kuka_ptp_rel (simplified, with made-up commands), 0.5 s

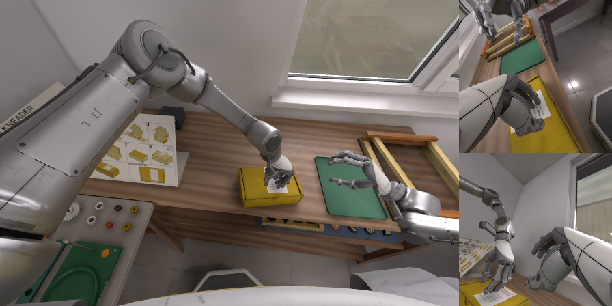R joints -2 90 -57 115 49 58 24, 429 -372 199, 43 77 -46, 56 18 81, 49, tips 13 18 134, 25 83 135, 7 83 135, -11 84 131. L joints 102 5 -123 79 -45 20 156, 452 -194 102, -8 24 -97, -5 97 24, 30, tips 15 -28 134, 25 -74 135, 6 -74 135, -11 -74 131. Torso joints 808. Base. Camera 130 -10 701, 62 -5 -78, -8 -100 0

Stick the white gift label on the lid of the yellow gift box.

R: PTP_REL {A1 0.11, A2 -0.09, A3 -0.01, A4 -0.12, A5 -0.02, A6 -0.08, A7 0.13}
L: PTP_REL {A1 -2.14, A2 -1.35, A3 -1.08, A4 -1.74, A5 -0.19, A6 -0.93, A7 -0.64}
L: GRIP(30.4)
